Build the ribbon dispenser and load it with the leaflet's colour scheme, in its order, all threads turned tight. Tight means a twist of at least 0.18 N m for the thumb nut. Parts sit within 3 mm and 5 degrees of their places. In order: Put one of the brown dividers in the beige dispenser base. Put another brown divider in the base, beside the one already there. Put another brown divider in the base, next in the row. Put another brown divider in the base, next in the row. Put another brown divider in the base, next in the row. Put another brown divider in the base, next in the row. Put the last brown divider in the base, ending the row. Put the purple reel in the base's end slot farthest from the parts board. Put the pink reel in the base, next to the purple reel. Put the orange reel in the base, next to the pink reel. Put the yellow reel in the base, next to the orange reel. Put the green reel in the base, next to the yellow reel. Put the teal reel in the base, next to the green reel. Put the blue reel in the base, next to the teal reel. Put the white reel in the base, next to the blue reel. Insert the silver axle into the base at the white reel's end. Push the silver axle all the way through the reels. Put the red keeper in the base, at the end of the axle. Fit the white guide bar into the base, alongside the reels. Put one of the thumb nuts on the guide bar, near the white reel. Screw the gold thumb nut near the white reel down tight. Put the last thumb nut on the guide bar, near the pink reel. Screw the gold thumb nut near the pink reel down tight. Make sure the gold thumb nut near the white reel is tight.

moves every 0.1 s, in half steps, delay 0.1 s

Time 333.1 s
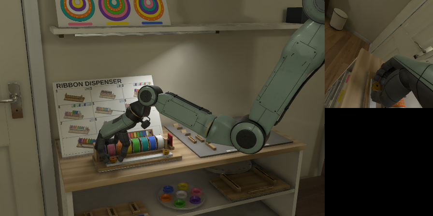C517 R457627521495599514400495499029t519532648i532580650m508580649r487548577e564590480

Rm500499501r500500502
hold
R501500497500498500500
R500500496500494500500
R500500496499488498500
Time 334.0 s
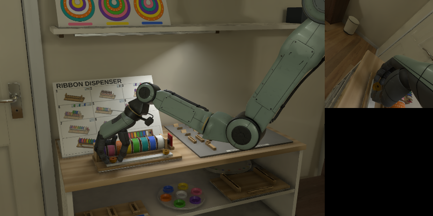C517 R457628520496599512403499475028t519533648i531579649m508579650r487548580e560588484

R501500502499466496500
R499498503499466496500
R500500500500466496500
R500500500500464496500
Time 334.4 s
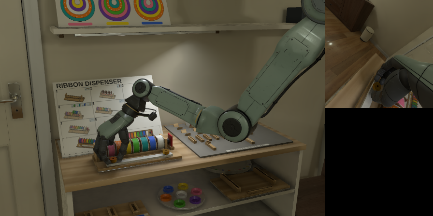C517 R457627521496599510411501454028t519533648i531579649m508579650r487548580e557585488

R500500500500464496500
R501498502500466496500
R500498500500470496500
R500500500500474496500
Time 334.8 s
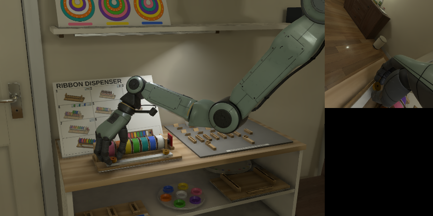C517 R457628521496599510429504430028t519533648i531579649m508579650r487548580e549578494

R500500500499482498500
R500500500500490500500
hold
R500498500
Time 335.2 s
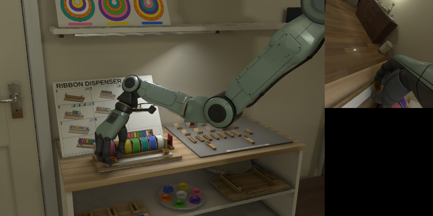C517 R457628521496599510436505423028t519533648i531579649m508579650r487548580e547576495

Ri500502501m500499500
Rt500503501i500498501m500496500
Rt500504500i500496500m500495500
Rt500505500i500494500m500494500
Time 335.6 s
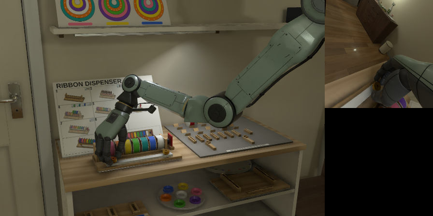C517 R457628521496599510436505423023t520535649i531578650m508576650r487548580e547576495

R500500500t500501500i500494500m500494500
Ri500494500m500499500
Rt500508498i499497499m500496498
Rt502520494i498493497m500492496r500501497
Rt502524492i498491496m499490495r500500496
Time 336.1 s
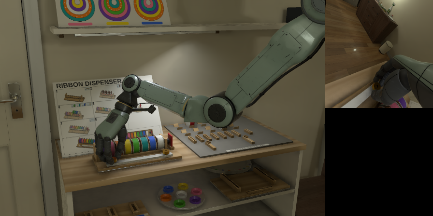C517 R457628520496599510436505423019t519535649i531573651m508573650r487548580e547576495

Rt502522493
Ri498489497m500489496r500500497
Rm500490496r500500497
Rr500500497
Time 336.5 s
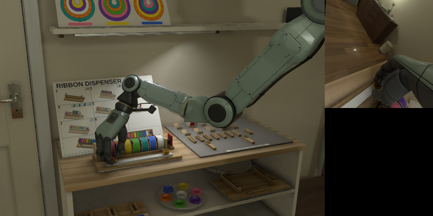C517 R457628521496599510436505423017t519537648i531574650m508572650r487548575e547576495

Rr500501497
R500500500500502500500r500501497
R500500500500508500500
R500500500501518502500r500501497
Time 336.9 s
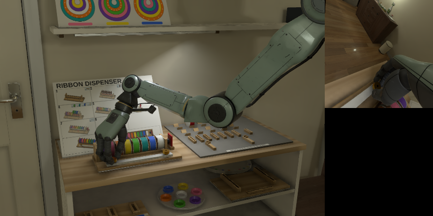C517 R457628521496599510435505424017t519537648i531573650m508572650r487549571e547577495

R500500500499528503500
R500500500499534503500
R500500500500534504500t504522493r500502499
R500500500500534504500
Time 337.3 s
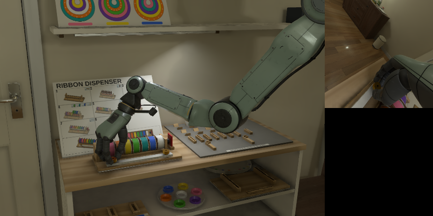C517 R457628521497599510420503440016t517537648i530573650m508572650r487550568e553582491

R500500500500536504500t506521494
R500500500500536504500t507524492i498490496m500488495
R500500500501536504500t508527491i498488496m499486494
R500500500501536504500t509530489i498487495m499484493
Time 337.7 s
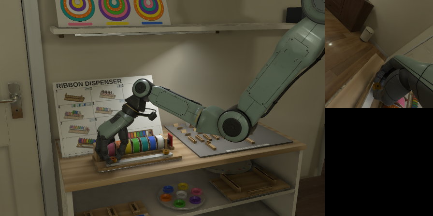C517 R457628520496599510408500460016t516537648i530572650m508573650r487552568e557585487

R500498500502534506500t510530489m499485493
R499498498502532506500t511530489
R499498498502530506500t513529489
R499498498504524505500
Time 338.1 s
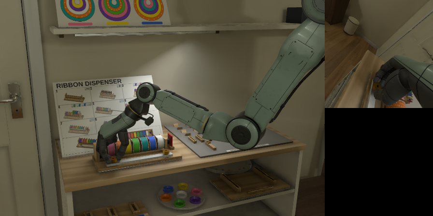C517 R457628520495599512401497485014t513539648i532572650m507572650r487552568e562589482

R501500497503516503500
R500500496500508500500t514529489i497485494m500490495
R500500494500504500500i496483494
hold
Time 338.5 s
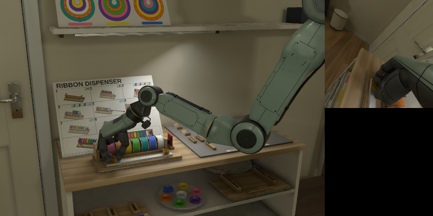C517 R457628521495599514400495499012t515539647i532574650m507568648r487552568e565590480

hold
R500500500500500500500
Rt515529489i497482493m500493497
hold
